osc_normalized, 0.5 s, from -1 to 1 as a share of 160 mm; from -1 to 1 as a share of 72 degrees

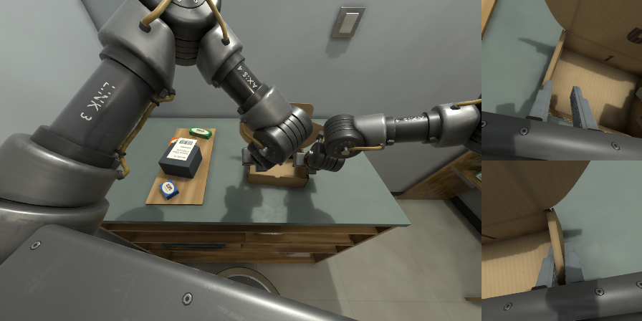R 587 -117 32, 57 8 -82, 14 -99 0, 10. L 500 55 98, 52 16 -84, 28 -96 0, 27. Base. Head 14 49. Camera 126 20 530, 63 16 -76, 25 -97 0

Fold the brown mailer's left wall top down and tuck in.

[0.018, 0.033, -0.001, 0.002, 0.002, -0.023, 0.57, 0.000, 0.000, 0.000, 0.000, 0.000, 0.000, 0.50, 0.000, 0.000, 0.000, 0.000, 0.000]
